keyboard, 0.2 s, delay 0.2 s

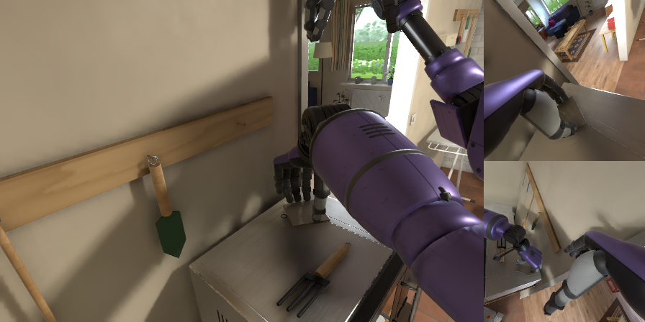R 296 -2 775, 0 100 0, -100 0 2, 168, tips 26 -19 216, 37 182 218, 7 183 219, -22 184 213, -49 181 180. L 165 470 672, 0 100 0, 14 0 -99, 80, tips 26 -29 218, 37 -133 220, 7 -138 219, -21 -130 213, -48 -155 192. Camera 501, -4 42 91, 100 9 0

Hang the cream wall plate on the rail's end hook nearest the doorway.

L> r8 x15
